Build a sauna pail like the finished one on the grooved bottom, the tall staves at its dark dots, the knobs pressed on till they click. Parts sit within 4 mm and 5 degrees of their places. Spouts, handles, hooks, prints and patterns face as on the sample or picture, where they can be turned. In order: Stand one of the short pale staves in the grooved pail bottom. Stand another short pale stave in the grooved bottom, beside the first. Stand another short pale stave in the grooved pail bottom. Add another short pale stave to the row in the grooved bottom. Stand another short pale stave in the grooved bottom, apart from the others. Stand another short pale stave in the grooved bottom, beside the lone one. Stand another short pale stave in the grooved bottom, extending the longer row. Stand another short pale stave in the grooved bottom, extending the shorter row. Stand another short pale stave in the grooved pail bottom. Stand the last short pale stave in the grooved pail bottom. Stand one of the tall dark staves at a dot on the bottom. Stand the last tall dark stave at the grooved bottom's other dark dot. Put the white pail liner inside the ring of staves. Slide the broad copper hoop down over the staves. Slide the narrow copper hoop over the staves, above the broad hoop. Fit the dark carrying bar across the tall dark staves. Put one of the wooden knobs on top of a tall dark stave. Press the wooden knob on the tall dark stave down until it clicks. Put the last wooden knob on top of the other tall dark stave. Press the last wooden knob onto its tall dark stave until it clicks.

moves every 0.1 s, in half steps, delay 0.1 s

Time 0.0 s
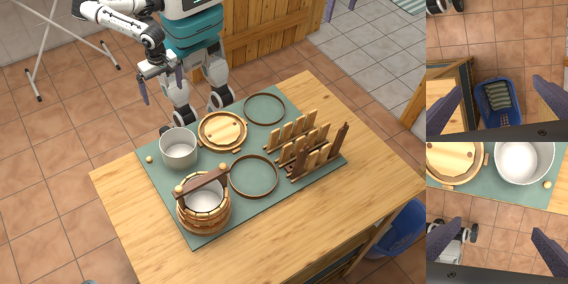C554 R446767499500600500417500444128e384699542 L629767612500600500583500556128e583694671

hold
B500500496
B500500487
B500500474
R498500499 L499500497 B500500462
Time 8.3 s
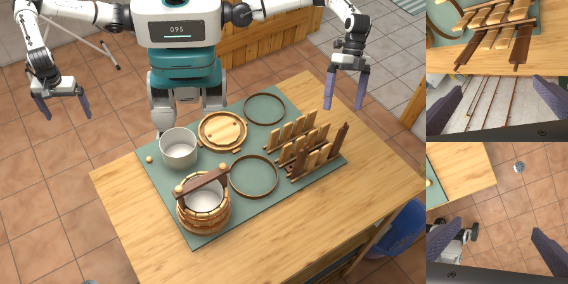C554 R367759469500600500400500498128e338692538 L597746460488576436587539530128e595715575

L440464442473504511500e508548477
L438468418465498502500e507544469
L437476399458494493500e502542460
L422472398452500491500e500538460
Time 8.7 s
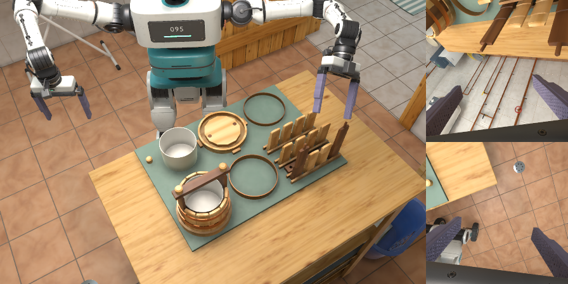C554 R367759469500600500400500498128e338692538 L585739446483560421585549519128e597726569

Re502498501 L409466416450506491500e498526465
L418476445455510484500e498514482
L436490471459512477500e501506498
L445512493467516473500e501498509
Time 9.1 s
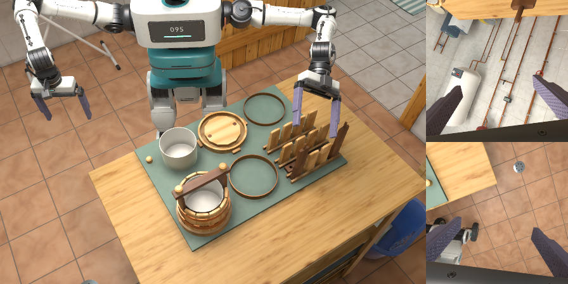C554 R367760469500600500400500498128e339692538 L569734429485534407588547502128e597733561

L435516511470522472500e501496515
L410504525467532469500e502496513
L383464541456542457500e500496511
L361418567439550440500e500492511
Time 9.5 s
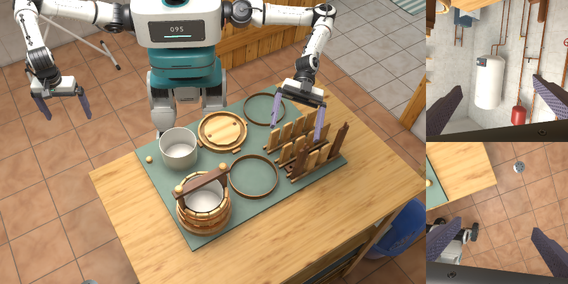C554 R367759469500600500400500498128e339692538 L551735429472510405594521474128e597732564

L346400598423554430500
L343416624418556426500
L345442642419558429500
L352466651421562436500
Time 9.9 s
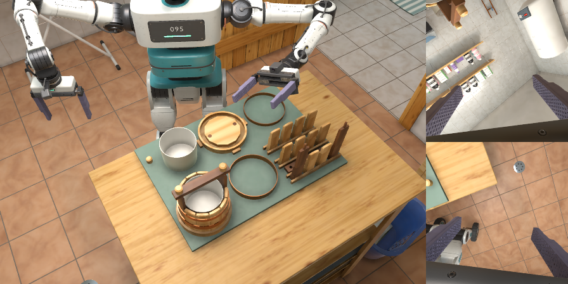C554 R367759469500600500400500498128e339692538 L518716450435487425570453447128e597730566

Re502500501 L370480649424566445500e497508467
L392496642431566454500e497506450
Re499500502 L396514658425574448500e492496440
L425540645432568448500e489490443
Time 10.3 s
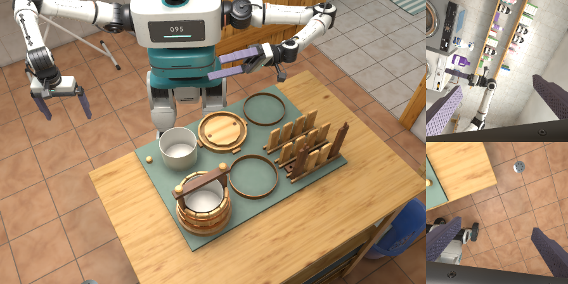C554 R367760469500600500400500498128e339692538 L494712475409489460527412460128e597731561

L460558617441558451500e488486451
L487570595447554451500e488480455
L506576577452550451500e488476457
L521578559454546451500e486474461
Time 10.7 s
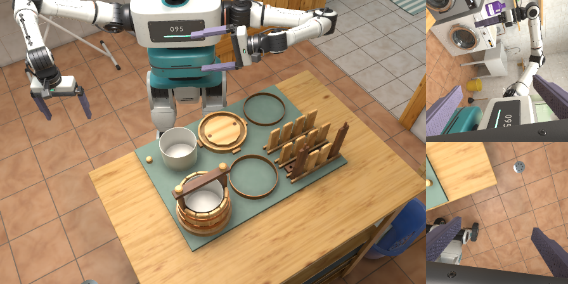C554 R367759469500600500400500498128e339692538 L479724508404527512475404514128e595728550

L535574540457542453500e484472462
L547568523462538452500e483470464
L556560510464534451500e487468472
L562550499468530454500e485470476
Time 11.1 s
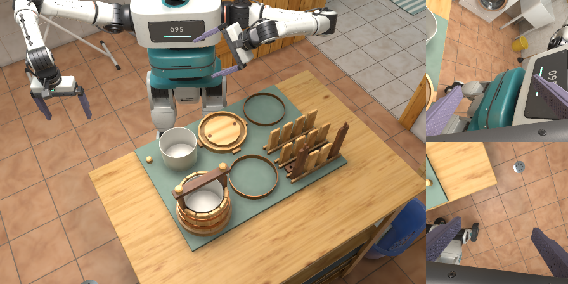C554 R367759469500600500400500498128e339692538 L486740517428565524455430555128e592722543

L562538493471526456500e488470481
L562526486474522459500e485468482
L560518481477518462500e485470484
L556510480479516463500e490472488
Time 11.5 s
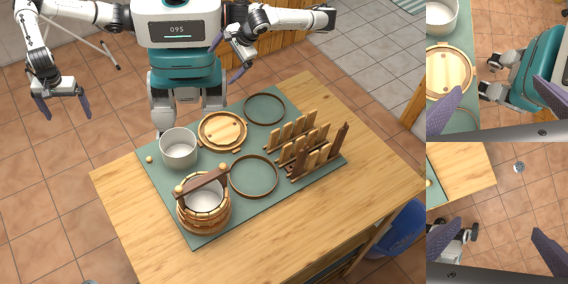C554 R367759469500600500400500498128e339692538 L500749516459590518450462578128e589715539

L554504481482514466500e489474490
L547498481485510471500e489476494
L540496483487508476500
L534494487488506479500
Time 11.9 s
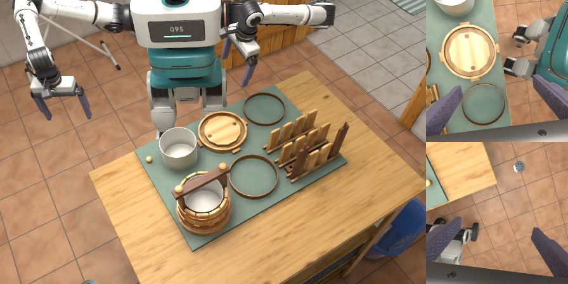C554 R367760469500600500400500498128e339692538 L512751511485599507452486586128e587710537

L527494489492504482500
L520494492494502487500
L513496494496502492500
L508498496
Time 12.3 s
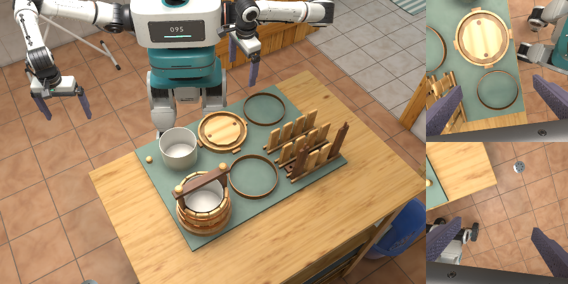C554 R367759469500600500400500498128e339692538 L519749509498600501454499589128e585707536

hold
hold
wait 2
R499500497498498499500
R498500495496496499500
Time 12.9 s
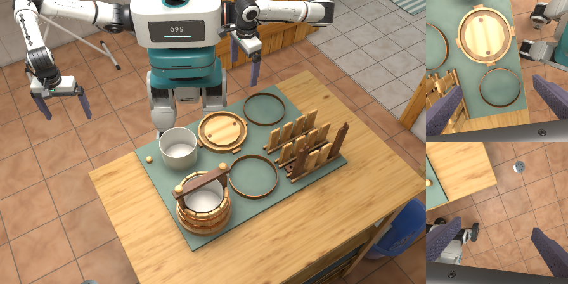C554 R367759469500600500400500498128e339692538 L520749508500600500454500589128e585707535

R497500490492496497500
R497500486488492498500
R496498482484488498500e489504519
R495496477480486497500e487504525
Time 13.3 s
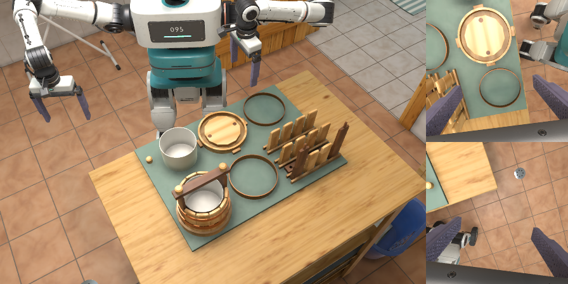C554 R367760467502600494400501494128e337693540 L520749508500600500454500589128e585707535

R495494473476484496500e484510528
R498494470472480494500e480516531
R500490466468478495500e480518533
R505484463465474496500e479522535
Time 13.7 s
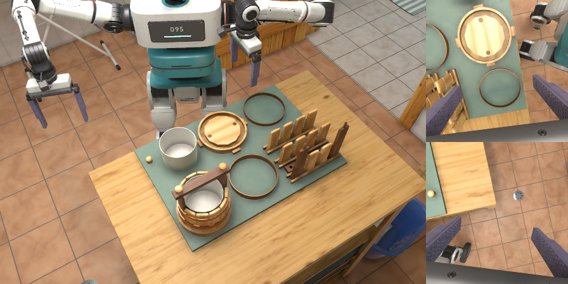C554 R366758461507597477402502481128e333695546 L520749508499600500454500589128e585707535

R510478459460472498500e479528535
R517472457456470499500e478532537
R528464459451466500500e478536537
R536456460447464500500e478546532
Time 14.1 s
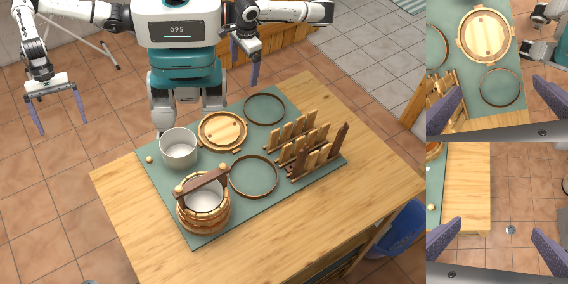C554 R368754452516586451408495460128e329701554 L520749508499600500454499589128e585707535

R544450461447468500500e480550527
R551450465449476494500e484546520
R551460470457486484500e488538515
R544478473470498472500e491530507
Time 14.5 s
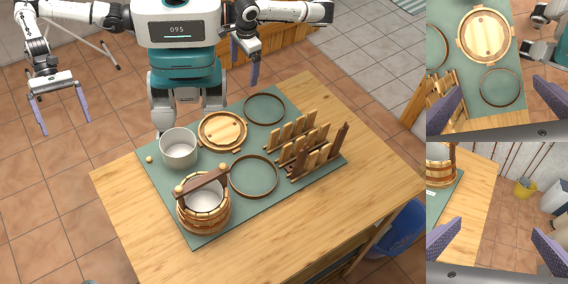C554 R376745444530564430419478446128e324711560 L519749508499600500454500589128e585707535

R536500477483508458500e495518502
R528514480494514447500e498508499
R520518486499514442500e498510499
R512504490492510444500e497514503
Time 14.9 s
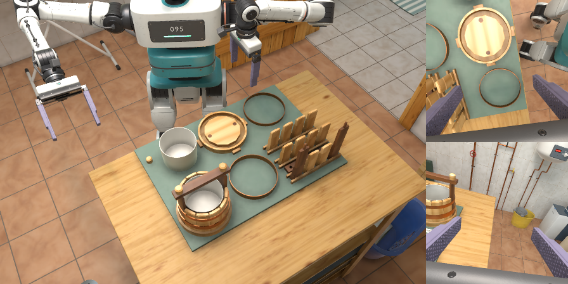C554 R386742438543537418413494452128e323714561 L520749508500600500454500589128e585707535

R505468493475502457500e494528506
R505430498457492478500e492546510
R509410503446488497500e491558507
R521410512442484509500e495560496
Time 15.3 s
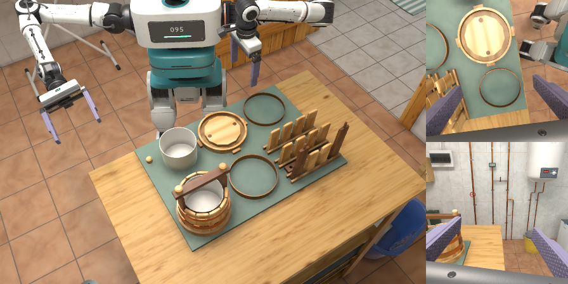C554 R388736437550508414414513451128e322721562 L520749508499600500454500589128e585707535

R541418523440480514500e499562485
R556428535441478515500e502560477 L500500500
R574432550441474517500e505552468
R592436569438468518500e508544460
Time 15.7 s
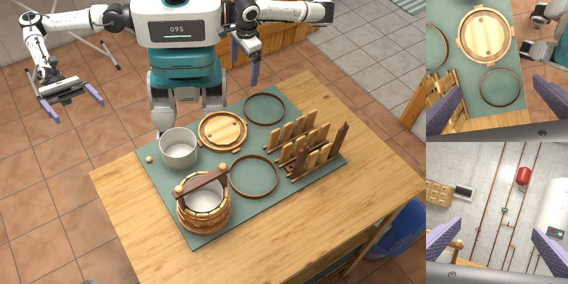C554 R396717442563476426422480440128e322734560 L519749508500600500454500589128e585707536

R604438590438464520500e509532457
R607444611437458522500e513526452
R605460629436454524500e514516450
R597486637437454528500e513502452
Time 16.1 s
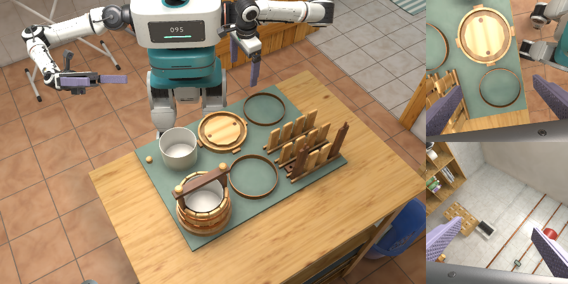C554 R416705458581460457442445440128e324742550 L519749508499600500454500589128e585707535

R589510636440454532500e516500448
R574532631443454535500e520496445
R559554619443456539500e519486447
R543572605445458542500e521480448
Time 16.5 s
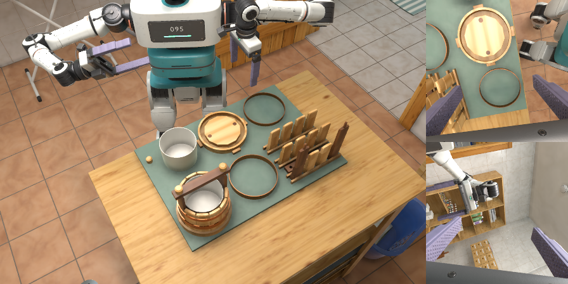C554 R438705492596476513482408464128e327742539 L520749508500600500454500589128e585707535

R526584588448460545500e519472454
R512590568450464546500e520466456
R498592548451468546500e521464459
R484592528455472550500e521462461
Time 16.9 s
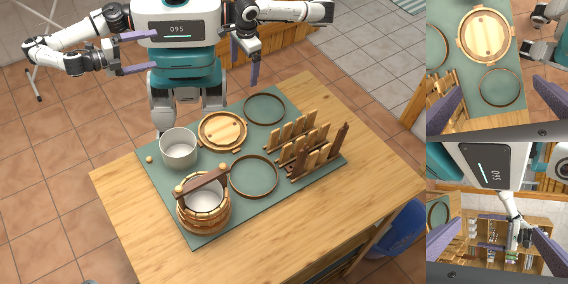C554 R445723511588520543520402505128e332736528 L519749508500600500454500589128e585707535

R471586509457476548500e520462469
R463574495460480547500e520456473
R457564484462484548500e521454476
R452554474464486547500e520454480
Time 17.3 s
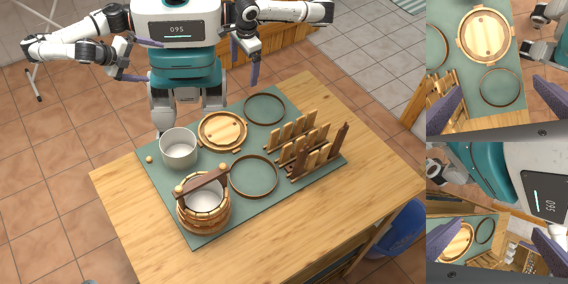C554 R440740515568559545545419538128e336727521 L520749508500600500454500589128e585707535

R450542467465490543500e518458485
R450530463469492540500e517462487
R450520461472494537500e517466489
R454510462473496533500e515464495
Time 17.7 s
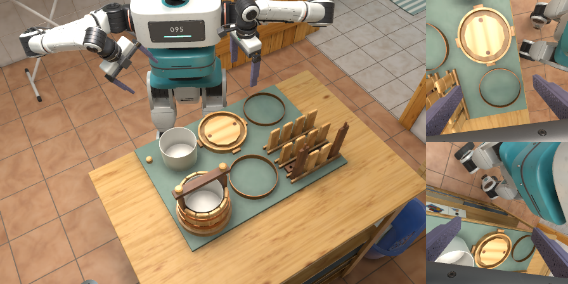C554 R428752507535590527564456563128e340718518 L519749508500600500454500589128e585707535

R457502465477498530500e514466497
R462498469480500527500e512472496
R468496471482500521500e511476498
R474494478485500518500e509480499
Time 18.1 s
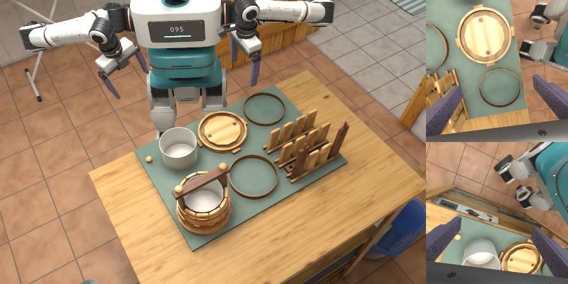C554 R418753499512599510570484569128e343711517 L520749508500600500454500589128e585707535

R479494482488500515500e506484500
R485496488492500510500
R492496493496500505500
hold
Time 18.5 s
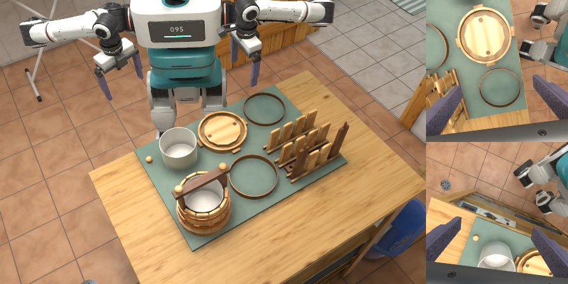C554 R414752495501600501571499570128e345707517 L520749508499600500454500589128e585707535

hold
L508500490500500500460
L520500475500498500460
L536500453501498498460e505506504
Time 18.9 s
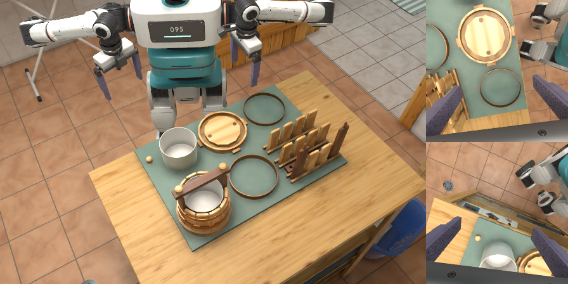C554 R413751495500600500571500570128e345707517 L520749508500600500455500589128e585707536

L550502433501498498460
L562506416498496499460
L570512406498496499460
L572530407498496499467
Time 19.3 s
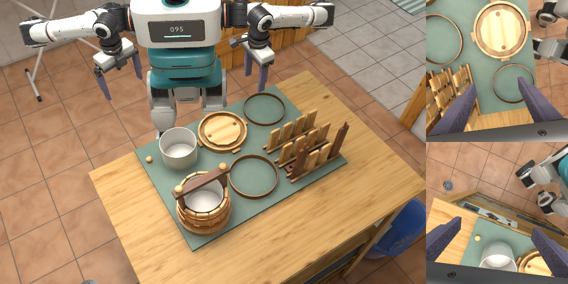C554 R413751495500600500571500570128e345707517 L529749496500600501453499588075e586710536

L565552413498496499500
L554580428e504526495
L541598445499498497500e505528498
L525600466e506530500
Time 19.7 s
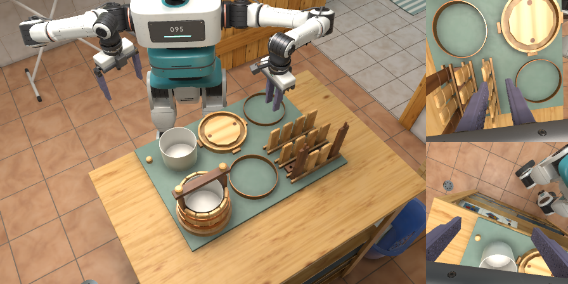C554 R413751495500600500571500570128e345707517 L545761475499600501450499587032e586715533

L512590483e509530505
L505566493e506518506
L501540498e504510506
L498516499
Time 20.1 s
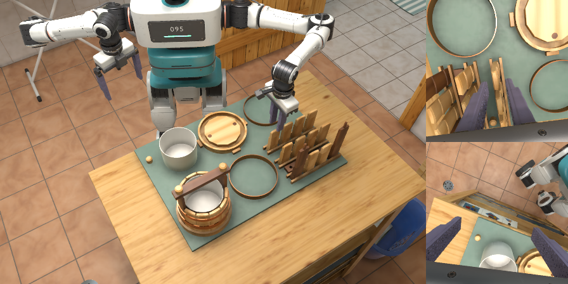C554 R413751495500600500571500570128e345707517 L549780470500600501450499586032e588721533

hold
L500500500
hold
L500502500
L500508500
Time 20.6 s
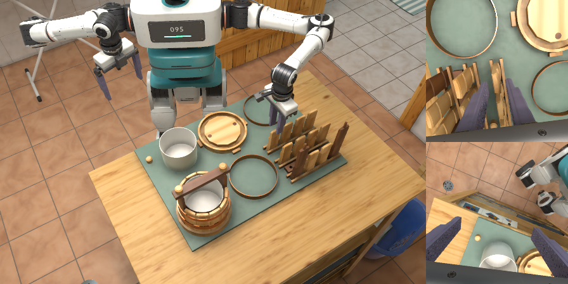C554 R413751495500600500571500570128e345707517 L548782470500600500450500586032e588722534

L500518500
L500536500499500502500
L500548500
L500550500
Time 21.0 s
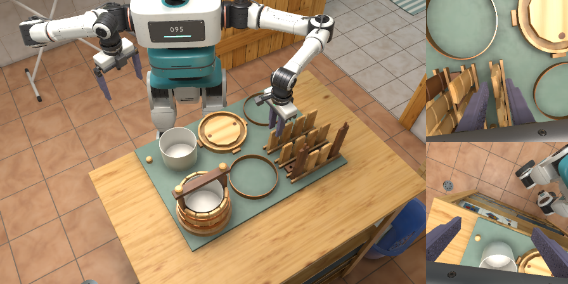C554 R413751495500600500571500570128e345707517 L548788470500600500449500586032e588723534

L500544500
L500532500
L500522500
hold
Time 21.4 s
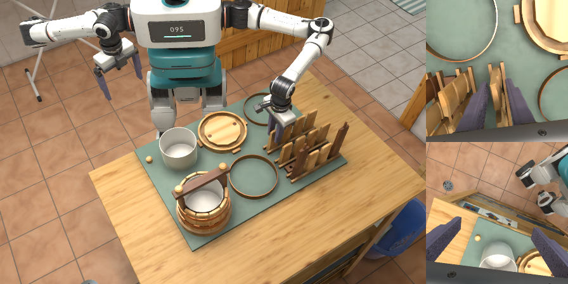C554 R413751495500600500571500570128e345707517 L548796470500600500450500586032e588726534

L500502500
hold
L500500500500500500468
hold
hold
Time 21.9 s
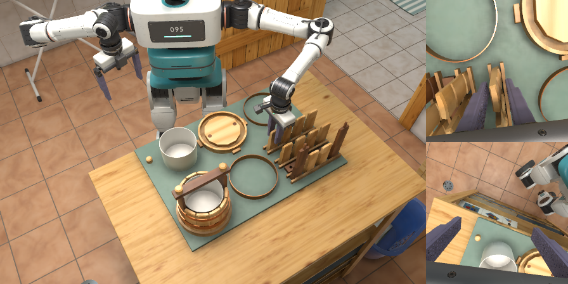C554 R413751495500600500571500570128e345707517 L548797470500600500450500586032e588727534

hold
hold
hold
L501496498
L501490498
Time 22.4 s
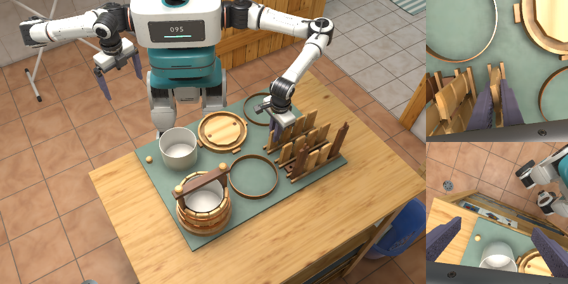C554 R413751495500600500571500570128e345707517 L548797470500600500450500586014e589727534

L498478499
L497468501
L499468502
L500476500
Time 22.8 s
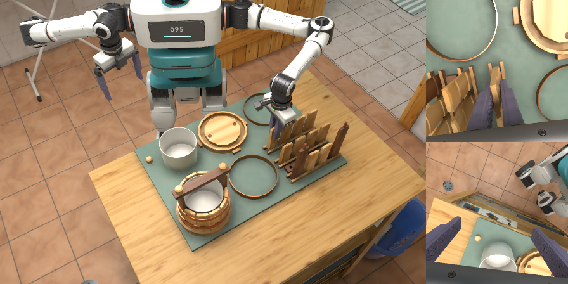C554 R413751495500600500571500570128e345707517 L548793470500600500450500586014e588725534

L501484498
hold
hold
hold
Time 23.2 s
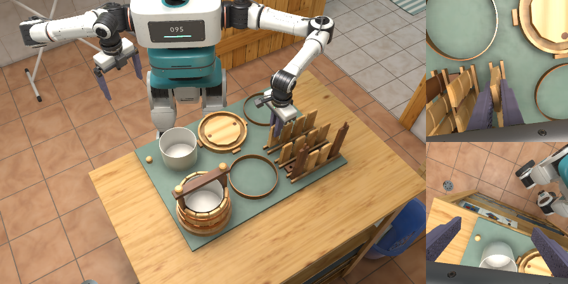C554 R413751495500600500571500570128e345707517 L548789470500600500450500586014e588724534

L497490501500498500500
L492480504500496500500
L473480510500488500500
L452488515500480500500
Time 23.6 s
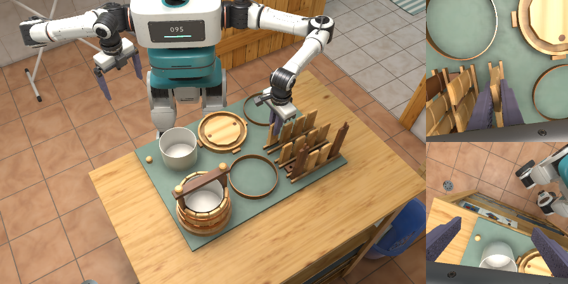C554 R413751495500600500571500570128e345707517 L547786471500600500447500585014e588724534

L429494521500468500500e483486475
L408498526500458500500e478482467
L391500531500454500500e469486455
L383500535501450503500e459484447
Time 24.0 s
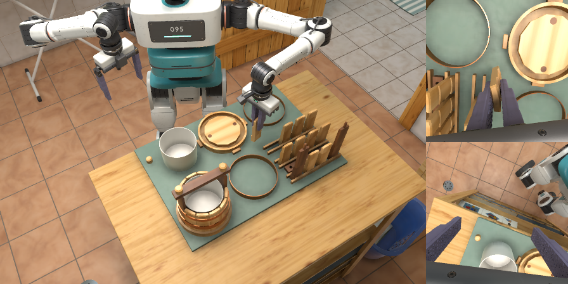C554 R413751495500600500571500570128e345707517 L529785476500600500427501568014e585721529

L383500537501446503500
L383500537501446503500
L383500535501448503500
L389500532499450502500
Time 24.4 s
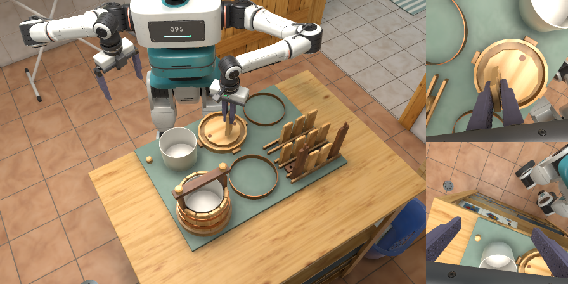C554 R413751495500600500571500570128e345707517 L506785483500600500408500539014e574717516

L404500529500456500500e430476453
L424500524499464502500e438480465
L448504515499474502500
L468510507501484503500
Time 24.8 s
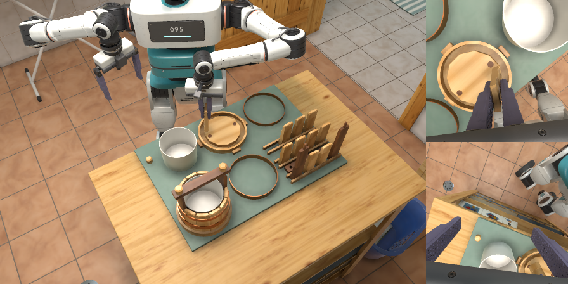C554 R413751495500600500571500570128e345707517 L483786490500600499400500504014e558713505

L486518503
L497526501
L500530500
L501528498
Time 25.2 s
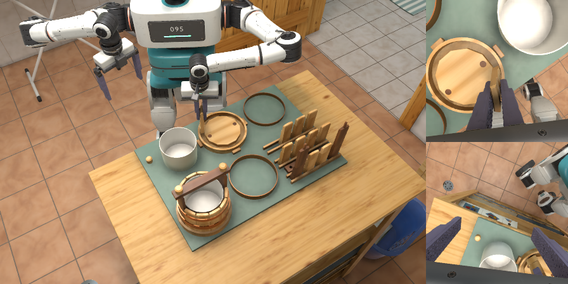C554 R413751495500600500571500570128e345707517 L480790490499600500400499499014e555715502

L501524498
L500520500
L500512500
hold
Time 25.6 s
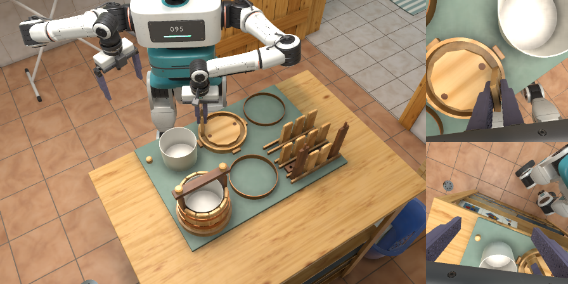C554 R413751495500600500571500570128e345707517 L480795490499600500400499499014e555718501

hold
L500502500500500500516
hold
hold
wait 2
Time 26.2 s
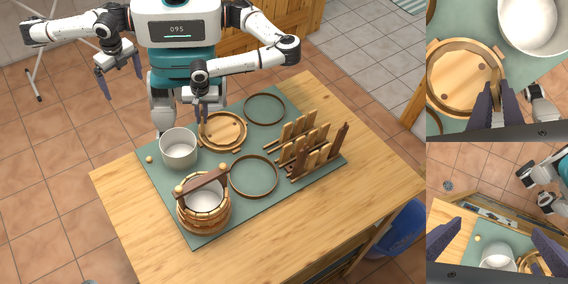C554 R413751495500600500571500570128e345707517 L480795490499600500400499499026e555718501

hold
L500492500
L500480500
L500462500
